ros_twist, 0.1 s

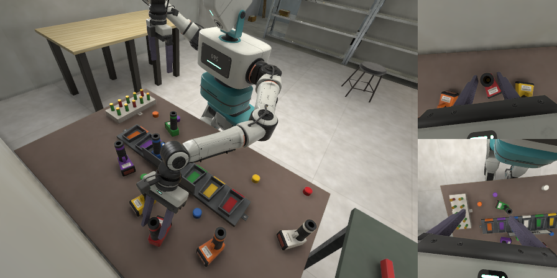R 349 -130 323, 0 0 -100, 0 100 0, 128. L 704 412 107, 40 14 -91, 33 -94 0, 56. Base. Camera 779 674 747, -50 -51 -70, -77 63 9

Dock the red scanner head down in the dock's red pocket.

right_twist: {linear: {x: 0.000, y: 0.000, z: 0.000}, angular: {x: 0.00, y: 0.00, z: 0.00}}
right_gripper: {position: 0.088}
left_twist: {linear: {x: 0.000, y: 0.000, z: -0.005}, angular: {x: 0.09, y: -0.02, z: 0.00}}
left_gripper: {position: 0.016}
cmd_vel: {linear: {x: 0.000, y: 0.000}, angular: {z: 0.00}}
